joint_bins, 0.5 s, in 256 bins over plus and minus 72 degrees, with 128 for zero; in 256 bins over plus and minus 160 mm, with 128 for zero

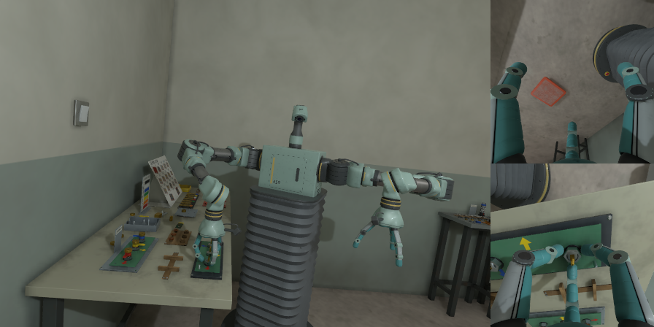R joints 96 23 -117 91 -107 77 -126, 522 -117 36, 0 0 -100, 98 -18 0, 32, tips 0 -24 146, 21 12 147, -21 12 146. L joints 74 90 -69 131 -125 114 -82, 301 423 150, 0 0 -100, 7 -100 0, 142, tips 0 82 147, 71 -41 147, -71 -41 147. Torso joints 342. Base. Camera 1314 357 488, -90 -43 -11, -44 89 11

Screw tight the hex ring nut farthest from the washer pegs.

125 129 132 127 125 131 170 32 128 132 128 124 126 128 131 126 128 128 128 128 128 128 128 128 255 128 128 128 128 128 128 128 128 128 128 128 128 128
